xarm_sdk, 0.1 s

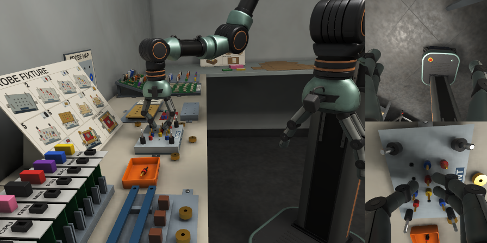R 539 -299 59, 0 0 -100, -73 68 0, 20, tips 0 -20 146, 12 17 147, -12 18 146. L 485 182 114, 0 0 -100, 0 -100 0, 126, tips 0 75 145, 12 -74 147, -12 -74 147. Base. Camera 941 364 348, -56 -75 -35, -79 61 -5
right.set_servo_cartesian([539.0, -299.0, 59.1, -179.9, 0.1, -132.7])
right.set_gripper_position(134)
right.move_thumb(0.0, -19.9, 145.5)
right.move_index(11.5, 16.6, 146.8)
right.move_middle(-11.5, 17.7, 146.5)
left.set_servo_cartesian([484.7, 182.4, 113.7, -180.0, 0.1, 0.0])
left.set_gripper_position(850)
left.move_thumb(0.0, 75.1, 145.4)
left.move_index(11.5, -74.1, 146.5)
left.move_middle(-11.5, -74.1, 146.5)
base.move(0.0, 0.0, 0.0)

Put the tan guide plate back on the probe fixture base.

right.set_servo_cartesian([538.6, -299.4, 75.4, -180.0, 0.1, -132.7])
right.set_gripper_position(106)
right.move_thumb(0.0, -17.2, 145.3)
right.move_index(11.5, 16.4, 146.9)
right.move_middle(-11.5, 16.5, 146.3)
left.set_servo_cartesian([484.4, 182.5, 113.9, -180.0, 0.1, 0.0])
base.move(-0.1, 0.1, 0.0)
